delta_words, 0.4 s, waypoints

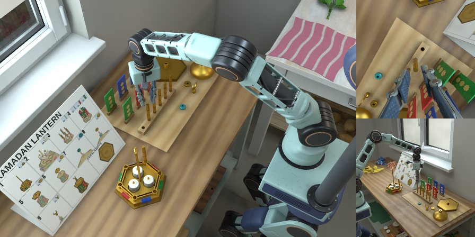R -106 1080 869, 0 100 0, -94 0 -33, 29. Base. Camera 1242, 1 81 59, 100 -1 0

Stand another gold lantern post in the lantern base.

R down 37 near 1 B500500500
